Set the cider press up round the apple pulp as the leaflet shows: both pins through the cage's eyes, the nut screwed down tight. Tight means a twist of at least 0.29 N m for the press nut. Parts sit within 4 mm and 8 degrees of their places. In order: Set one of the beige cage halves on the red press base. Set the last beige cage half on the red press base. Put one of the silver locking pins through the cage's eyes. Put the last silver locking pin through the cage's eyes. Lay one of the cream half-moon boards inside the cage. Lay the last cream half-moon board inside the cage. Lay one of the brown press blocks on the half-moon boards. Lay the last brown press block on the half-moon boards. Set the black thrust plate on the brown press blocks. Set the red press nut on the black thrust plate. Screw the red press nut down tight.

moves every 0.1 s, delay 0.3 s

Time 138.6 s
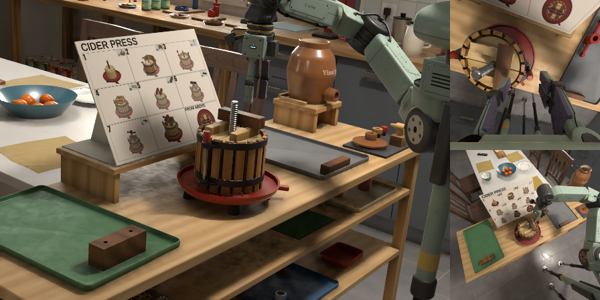C518 R529605674499600500532501595054e603570719

R548527527500471499500e563509504
R550528528500470499500e563512499
R549528528500471499500e563514495
R548528528500471499500e561513489
R545527526500472499500e556515486
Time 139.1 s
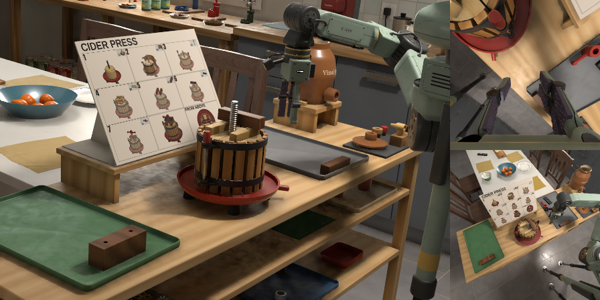C518 R554620690499600500476500597054e634581729

R542527524501474499500e551514483
R532528519501480499500e540510484
R519530511500488499500e522512491
R509527505500494499500e511512497
R504519502
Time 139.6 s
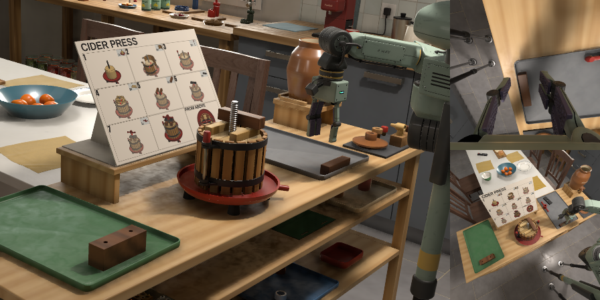C518 R577634704499600500433500575054e667589723

R501510500
R500504500
hold
hold
R500506499500500500486
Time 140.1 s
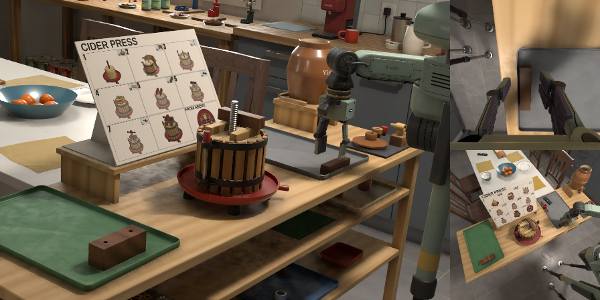C518 R585648709500600500422500563054e674595721

R501512498
R501515499
R501517499
R500514499
R500508500500500501460
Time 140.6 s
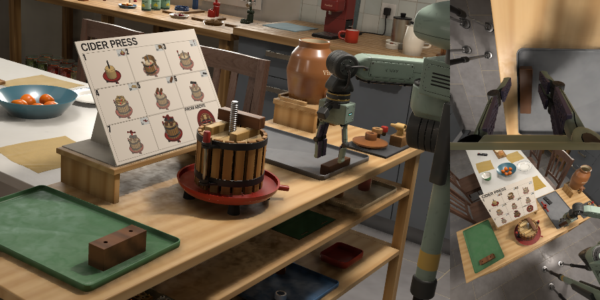C518 R585651709500600500422500563050e674596721

R499504501
R499502502
hold
hold
hold
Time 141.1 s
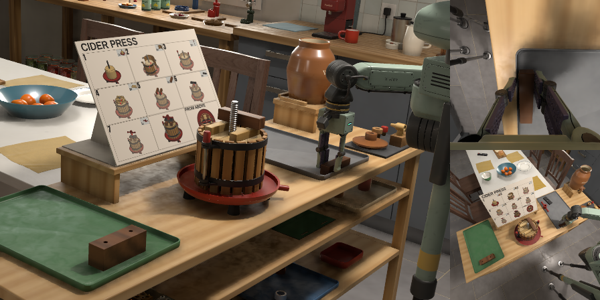C518 R585657709500600500422500563030e675599721

R499493500
R499484500
R498470498500501499500
R494457496500503500500
R486450492500507500500
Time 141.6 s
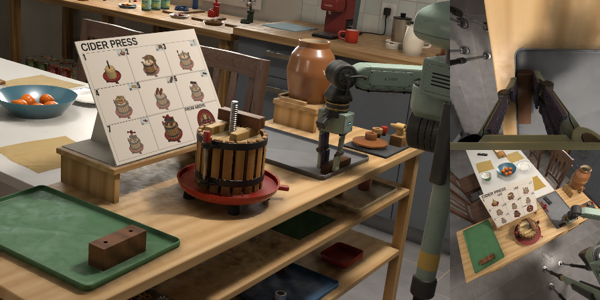C518 R585656709499600500422500563027e675599721

R478447486500511500500
R469453480500516500500
R460458475500520500500
R454466471499523500500e445469506
R452472470499524501500e440486509
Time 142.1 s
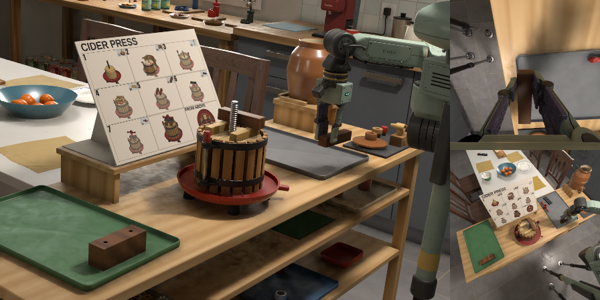C518 R579633705500600500429500570027e668585722

R452475470500524501500e440488505
R452474470500525500500e438488500
R451473469500525501500e436493497
R451474469500525501500e438491491
R452475469500525501500e441490485
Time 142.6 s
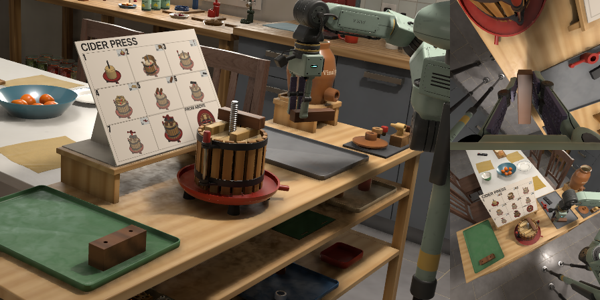C518 R556614689500600500464500593027e638570724

R453474469500525501500e442493481
R453475471500524501500e446492475
R453476471500524501500e448492471
R454481470501524501500e450495469
R454489471501524501500e456494466
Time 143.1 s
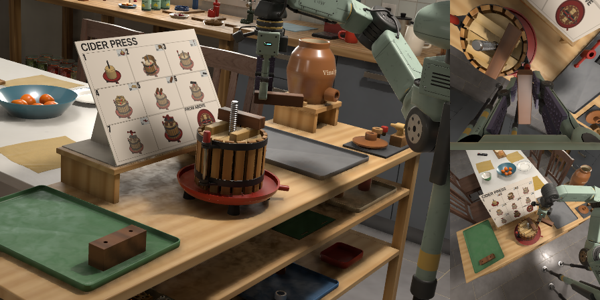C518 R530600671500600500511500599027e603565716

R463507477500519501500
R472522483500515501500
R483532491500509501500
R492535497500504501500
R498527500
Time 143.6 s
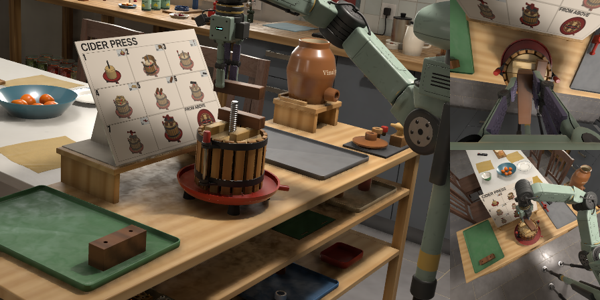C518 R507592656500600500549499587027e579562699

R500517501
R500507500
hold
hold
hold
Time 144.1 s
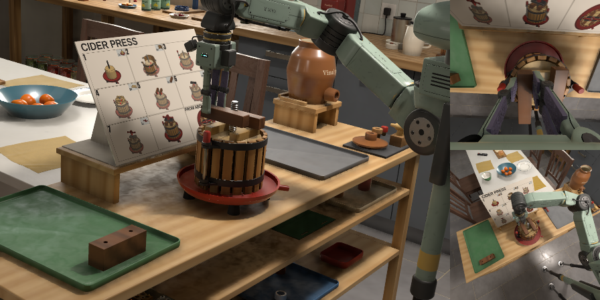C518 R501608653499600501559500581027e576567700

R501504502
R502508504
R501509503
R500508502
R500505500
hold
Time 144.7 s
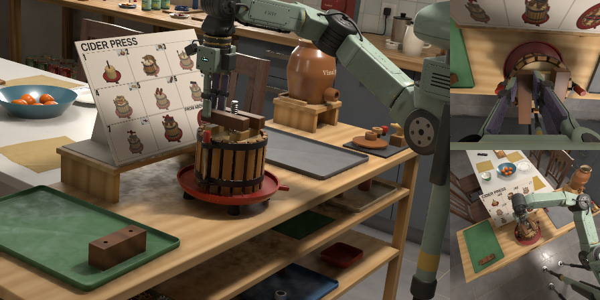C518 R501609653499600501559500581027e576567701

hold
R500501500500500500517
hold
hold
hold
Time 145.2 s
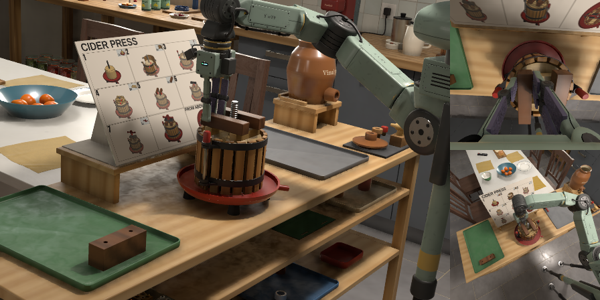C518 R502612654500600500559500581027e576568701

hold
hold
R500498500500500500522
R500492500
R500484500
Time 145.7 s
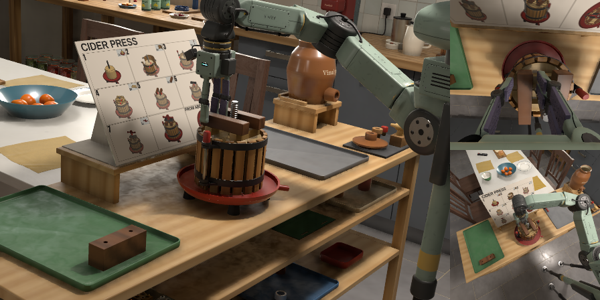C518 R502612654500600500559500581044e576569702

R501472502
R502464504
R504473508
R507487515
R512501528500499500500
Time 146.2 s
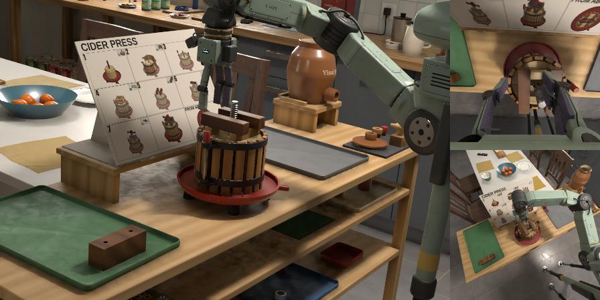C518 R502603654500600500559500581066e576566700

R517509539500498500500
R520514550
R521516557500498500500
R521516560
R521516559500498499500e530517524
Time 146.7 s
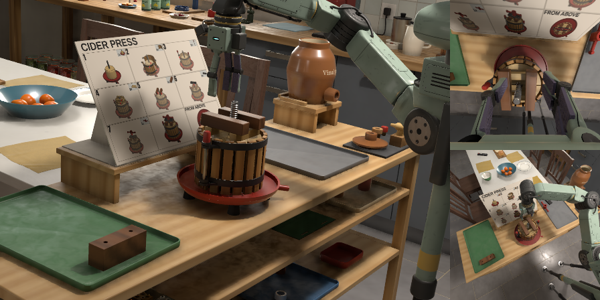C518 R508600669499600500558500582066e584564705

R519516559
R518517561500498500500
R517517562
R516516562501498499500
R514516561501498499500
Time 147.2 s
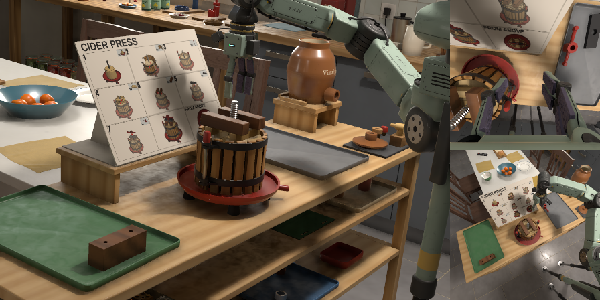C518 R518609702499600500555501584066e601572720

R513517562
R512516562501499500500
R510516562501498500500
R508515559501498500500
R506515556
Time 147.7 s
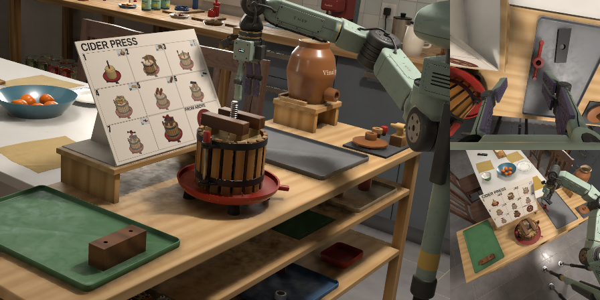C518 R525618736500600499552501585066e611580726

R504515544501499500500
R502517531
R500531521
R499545513501499500500
R500548507
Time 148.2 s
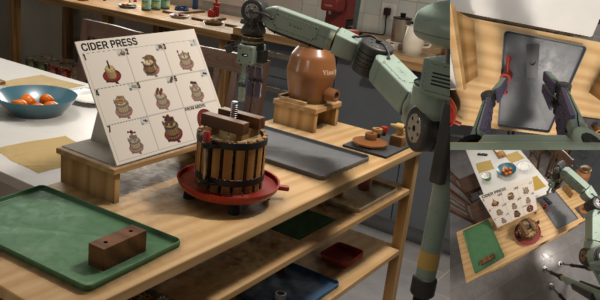C518 R529627765500600499549501587066e608586727

R500541502
R499529500
R499518500
R500507500
R500502500
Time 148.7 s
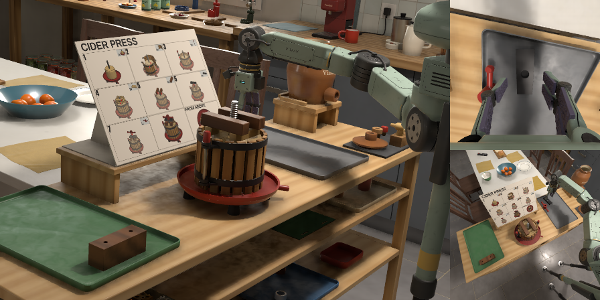C518 R529649770501600500549500587066e609596729

R500500500
hold
hold
R500505500500500500491
R500510500
R500514500
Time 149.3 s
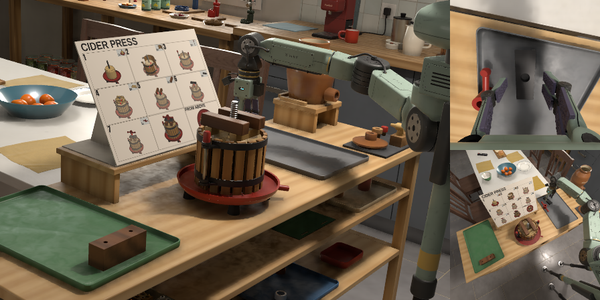C518 R528652770500600500549500587066e609598730

R500514500
R500512500
R500508500500501500460
R499503500500501501460
R499501500500500501460
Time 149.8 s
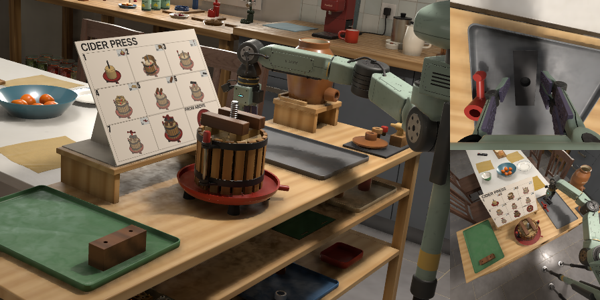C518 R529658770500600500549500587057e609601730

R500501499500500500460
R500501499500500500490
R500501499500499500490
R500501500500499500490
hold
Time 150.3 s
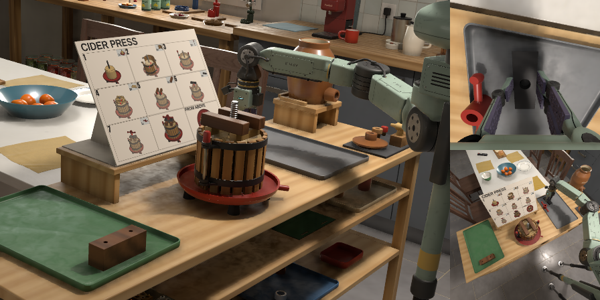C518 R528659770500600500550500587042e610602730

hold
R500493500
R500484500
R500468498
R500456495500499500500
R500460490500496500500
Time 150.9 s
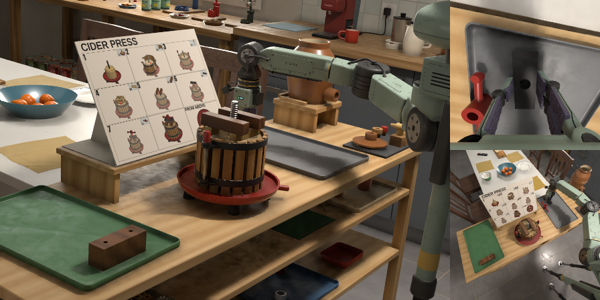C518 R528658770500600500549500587042e610602730

R500473483500494499500
R501479472500490499500
R500477460500486500500e513493501
R499473451500483500500e512492500
R498472446499481500500e509487498
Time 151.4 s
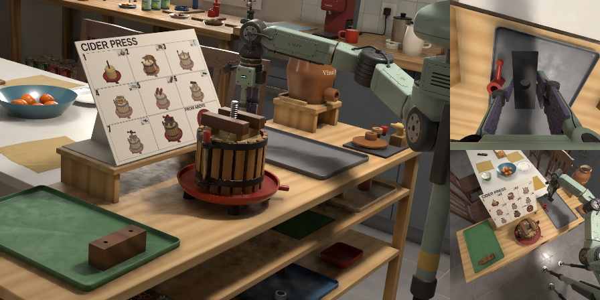C518 R529641764500600500542500591042e611593729

R497470443499480500500e504485497
R497470442499479500500
R495470443499479499500
R494470441499479499500
R492470441499479500500
